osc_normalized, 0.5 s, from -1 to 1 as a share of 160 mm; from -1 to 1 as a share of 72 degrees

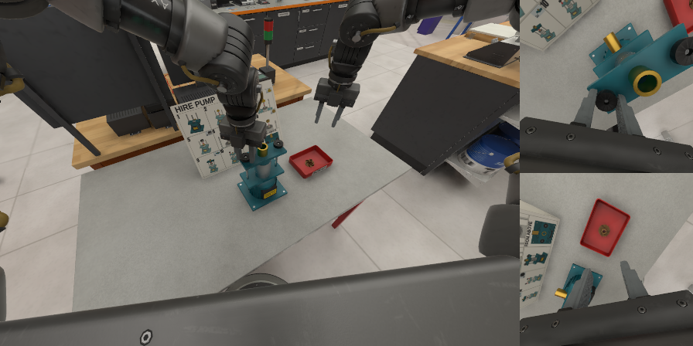R 583 -279 257, 0 1 -100, -46 -89 -1, 44. L 479 -6 227, 0 0 -100, -42 -91 0, 30. Base. Head -6 53. Camera 125 -8 607, 60 -7 -79, -11 -99 0

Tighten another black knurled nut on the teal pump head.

[0.000, 0.000, 0.000, 0.000, 0.000, 0.000, 0.20, 0.002, -0.002, -0.001, 0.000, 0.000, -0.346, 0.65, 0.000, 0.000, 0.000, 0.000, 0.000]
